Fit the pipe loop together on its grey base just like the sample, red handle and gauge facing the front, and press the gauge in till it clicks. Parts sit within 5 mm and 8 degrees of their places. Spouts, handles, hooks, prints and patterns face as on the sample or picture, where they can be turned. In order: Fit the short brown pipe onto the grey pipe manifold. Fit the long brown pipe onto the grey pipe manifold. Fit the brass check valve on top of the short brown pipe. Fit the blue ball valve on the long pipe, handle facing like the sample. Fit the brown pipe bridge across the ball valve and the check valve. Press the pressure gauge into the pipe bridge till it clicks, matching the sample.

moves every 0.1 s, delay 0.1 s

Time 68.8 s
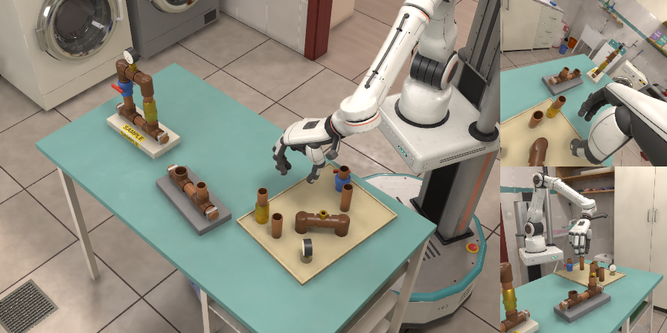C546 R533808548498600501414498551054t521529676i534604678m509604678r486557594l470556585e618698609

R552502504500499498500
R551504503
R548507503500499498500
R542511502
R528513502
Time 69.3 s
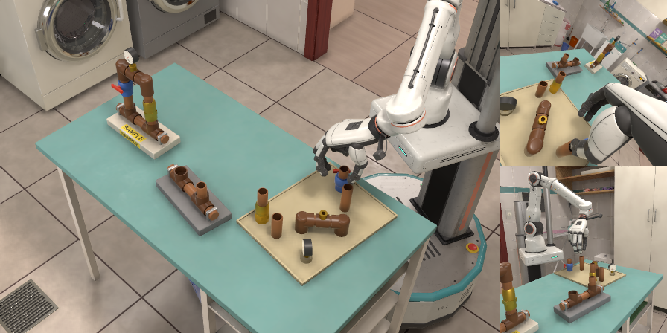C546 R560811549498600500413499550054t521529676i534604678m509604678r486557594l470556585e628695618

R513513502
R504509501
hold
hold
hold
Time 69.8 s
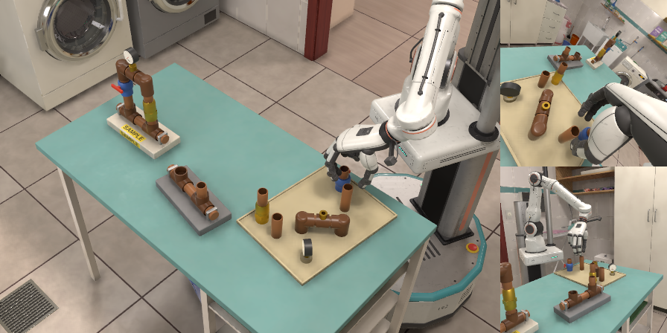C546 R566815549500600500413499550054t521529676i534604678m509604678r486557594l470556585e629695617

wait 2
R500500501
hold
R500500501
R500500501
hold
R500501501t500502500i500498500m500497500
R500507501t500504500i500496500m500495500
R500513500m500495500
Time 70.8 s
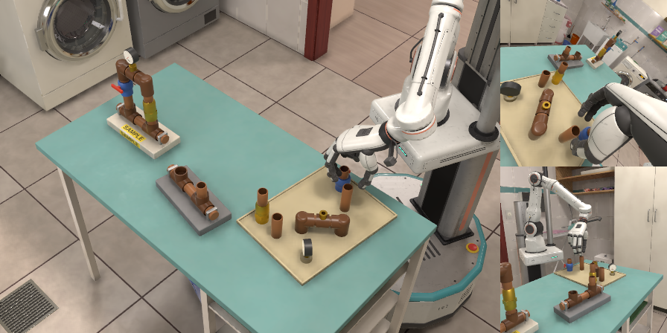C546 R566816549500600500413500550052t522530676i534603678m509603678r486557594l470556585e629695617

R500518500t500503500i500497500
R500520501t500502500i500499500m500498499l501500499
R500519501t501511498i499495499m499494498r500500497l501500497
R499515501t499500500i500501500m500499500r499500500l501500500
R500508501t500506499i500497500m500497500r500500499l500500499
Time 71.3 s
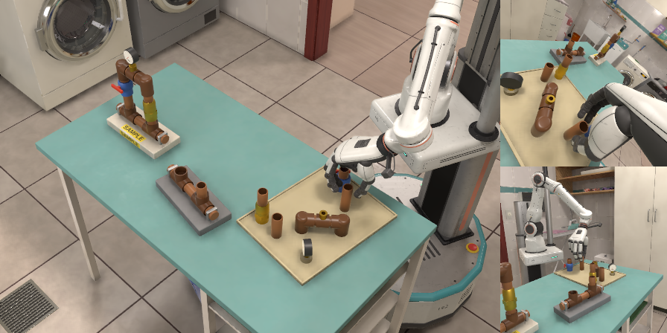C546 R566826548500600501413500550036t522539675i533597677m509596677r486557592l470556583e627696611

Rt499495501i501501501m500503501r500500502l500500502
Rl500500501
hold
Rt500501501i500497500m500498501
Rt500508500i500491500m500491500
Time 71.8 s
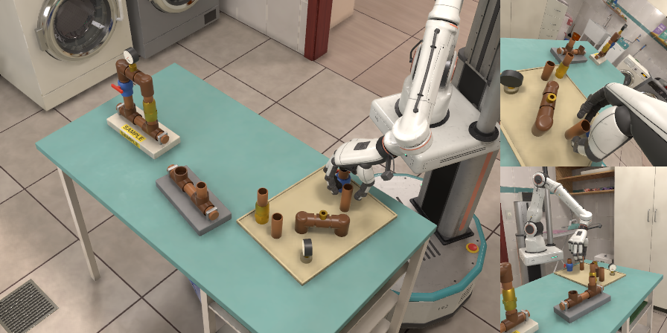C546 R566827548500600500413500550042t521534676i534598678m509598678r486557594l470556585e626697610

R500498502t500512500i500488500m500488500
Rt500512500i500489500m500489500
Rt500503500m500495500
Rt501504498i499498499m500498498r500500499l500500499
R500500501t502517494i498494497m500493496r500500496l500500497
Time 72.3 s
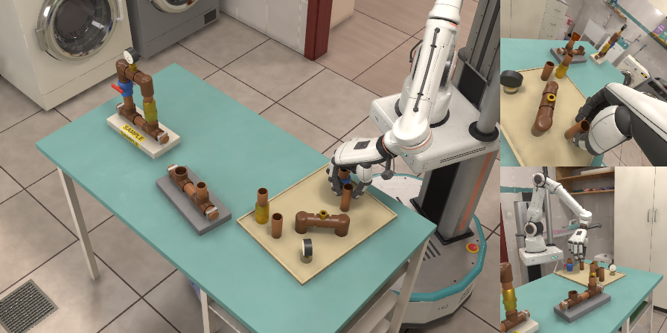C546 R566827548500600500413500550023t521542677i534586679m509587679r486557594l470556585e627696610

Rt503528490i497489495m499489494l501500496
Rt503529490i498486495m499486494r500500496l501501496
Rt503529490i497485495m499485493r500500496l501501496
Rt502525492i498486496m500486495r500500496
Rt502519494i498490497m500489496r500501496l501501497
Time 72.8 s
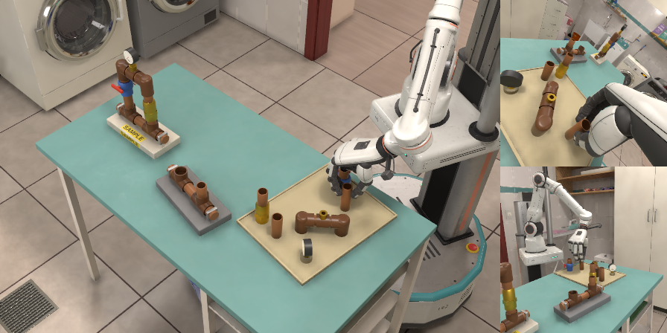C546 R566827548500600500413500550019t521546676i534585678m508587677r486557587l470557579e627697610

Rr500501496l500501497
R500498501r500501496l500501497
R500492501r499501496l500501497
R498485501
R492475502r499502498l500501498
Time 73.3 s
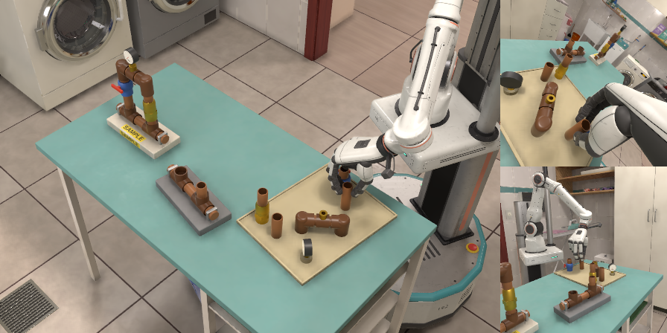C546 R566825548500600500413500550019t521545676i534585678m508587678r486558581l470558574e627696611

R483468504
R469470506500499500500
R457475508t502523493i498489496m500488495r500502499
R451483508500499501500t502526491i497487495m500486494
R449488509500498502500t503529490i497486495m499485493
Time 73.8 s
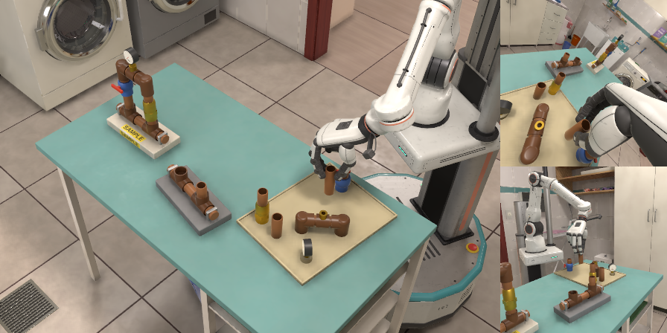C546 R550811551500600500413500549019t521545676i534585678m509587678r486561580l469559573e627695617

R448492509m499485493
R447492509500499502500
R447493509500498502500
R446493509
R447493509500499503500
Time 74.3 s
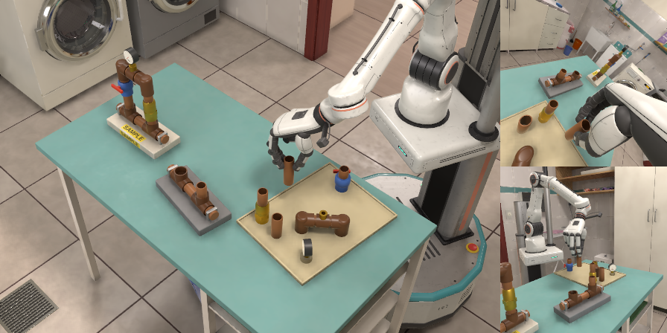C546 R522806556500600500411500546019t521546676i534585678m508586677r486561580l469559573e619697614

R447493509500498503500
R448493509
R447493509499499502500
R447493509499498502500
R447492510500498503500
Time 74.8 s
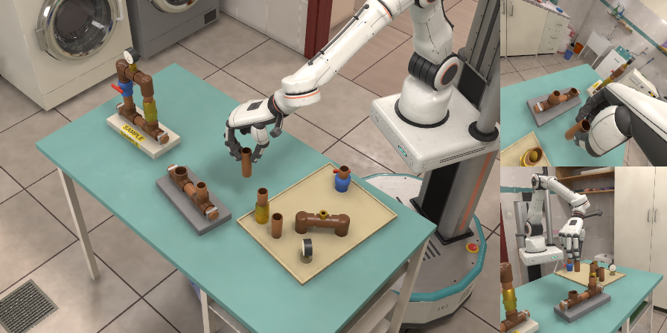C546 R493803561499600500410499543019t521546676i534585678m508586677r486561580l469559573e605702609

R448492509
R448493508500499502500
R448494509499498502500
R448496509499498503500
R452500508
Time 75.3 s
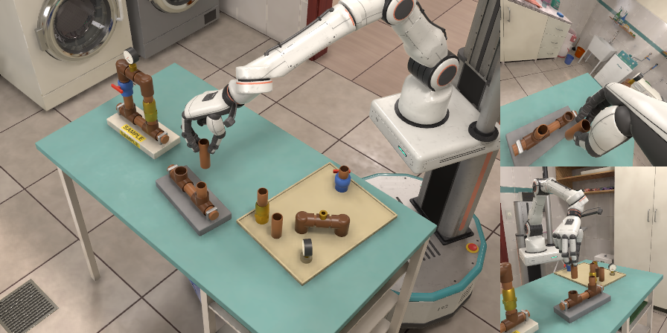C546 R464799566498600500409498540019t521546676i534585678m508586677r486561580l469559573e588712606

R459505506
R473509504
R487511502
R496507500
R499502500
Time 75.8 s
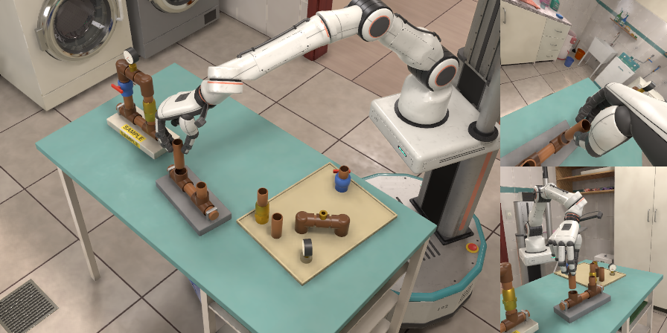C546 R448803568497600500408497540019t521546676i534585678m508586677r486561580l469559573e576723604

hold
hold
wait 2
R502499501
hold
R502499500
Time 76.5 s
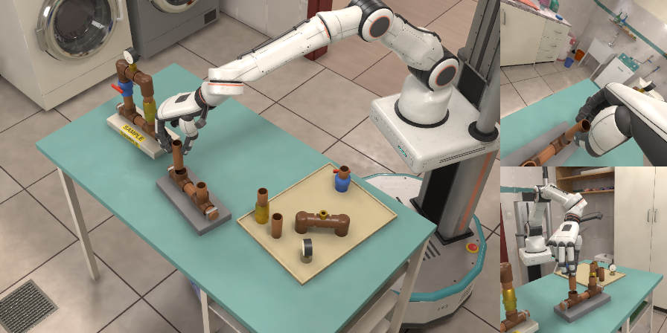C546 R448803568496600500408496540019t521546676i534585678m508586677r486561580l469559573e576723604

hold
R501499501
hold
R501501501
R501505501501500499500
R501508501
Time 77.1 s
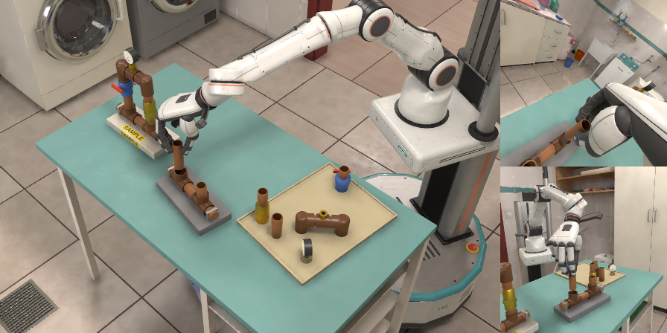C546 R448803568496600500408496540019t521546676i534585678m508586677r486561580l469559573e576723604

R501509501500500499500
R502510501500500499500
R501509501
R501509501t502529490
R502511501
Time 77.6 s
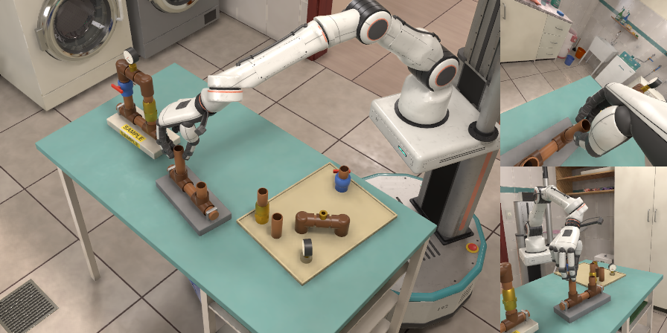C546 R448808568497600501408497540019t521546676i534585678m508586677r486561580l469559573e574724603

R502514501
R502517501
R502520502t504529490i497486495
R502522502
R503522502
